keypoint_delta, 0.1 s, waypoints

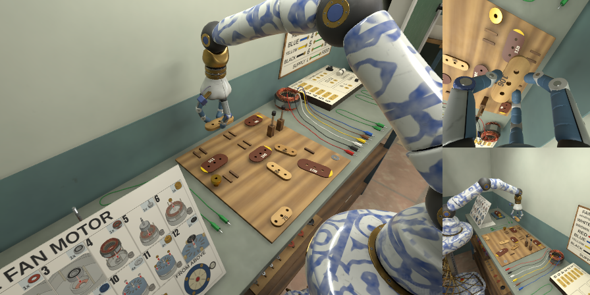R -15 457 666, -1 100 0, -60 0 80, 38, tips 0 -35 147, 20 12 145, -19 12 146. Base. Camera 632, 0 65 76, 100 0 0

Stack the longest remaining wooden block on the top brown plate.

R420500420491500512509500488t500514497i499492499m502490498 B500499500
